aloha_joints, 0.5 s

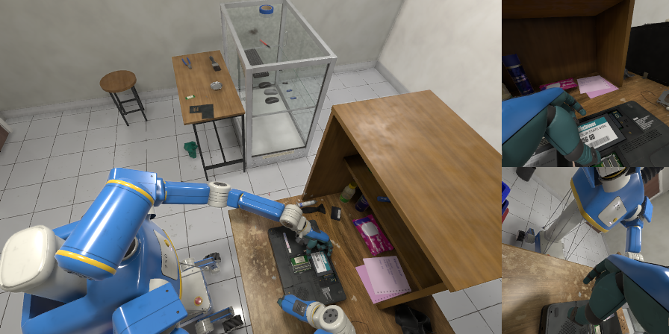R joints 69 88 -71 99 137 -84 -111, 467 -305 164, 14 12 -98, -64 77 0, 34, tips 15 13 124, 15 81 126, 6 43 74. L joints 61 7 -40 64 43 -55 53, 672 -188 102, -11 -56 -82, -98 18 0, 46, tips 5 -4 124, 14 -86 125, 6 -44 74. Torso joints 474. Base. Camera 291 -353 1109, 24 55 -80, 92 -39 1
[1.071, 0.116, -0.696, 1.117, 0.757, -0.952, 0.917, 0.47, 0.005, -0.004, 0.124, 0.014, -0.086, 0.125, 0.006, -0.044, 0.074, 1.201, 1.531, -1.231, 1.733, 2.388, -1.465, -1.938, 0.35, 0.015, 0.013, 0.124, 0.015, 0.081, 0.126, 0.006, 0.043, 0.074, 0.474, 0.000, 0.000, 0.000]

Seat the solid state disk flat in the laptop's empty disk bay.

[0.888, 0.352, -0.671, 1.638, 0.763, -1.136, 1.064, 0.35, 0.015, -0.014, 0.124, 0.015, -0.081, 0.125, 0.006, -0.044, 0.073, 1.202, 1.533, -1.230, 1.735, 2.389, -1.465, -1.937, 0.35, 0.015, 0.013, 0.124, 0.015, 0.081, 0.126, 0.006, 0.044, 0.074, 0.474, 0.000, 0.000, 0.000]
